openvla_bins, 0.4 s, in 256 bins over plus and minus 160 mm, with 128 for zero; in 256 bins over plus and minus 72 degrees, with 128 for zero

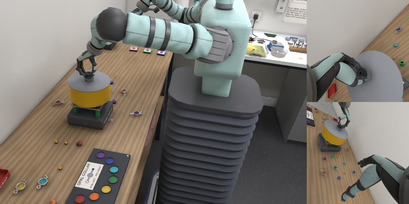R -106 -343 1402, -7 82 57, -94 14 -32, 81, tips 13 -10 103, 18 89 104, 3 90 105. L -266 -119 1181, 6 83 56, 99 4 -16, 22, tips 13 -22 104, 18 -57 106, 4 -55 105. Base. Camera 822, 7 -82 -57

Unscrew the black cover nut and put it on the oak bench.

128 128 129 128 128 128 255 128 128 128 128 128 128 128 128 128 127 128 128 133 72 90 75 124 142 132 129 117 130 128 124 129 128 128 128
